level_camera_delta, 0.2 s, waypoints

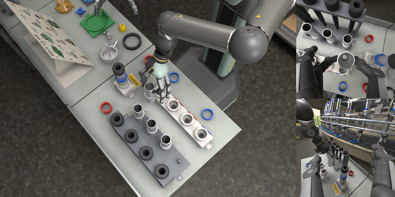R -173 858 713, 3 7 -100, -98 -21 -5, 126, tips 0 -75 145, 23 74 147, 0 74 147, -23 74 147. L -53 1040 467, -31 87 -39, -79 0 61, 33, tips 0 27 144, 23 -77 145, 0 -24 146, -23 -77 145. Base. Camera 1256, -5 93 37, 100 6 0

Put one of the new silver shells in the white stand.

R500500500500500500500 L506499505500500500485t500475490i500500500m500536483r500500500 B500500500
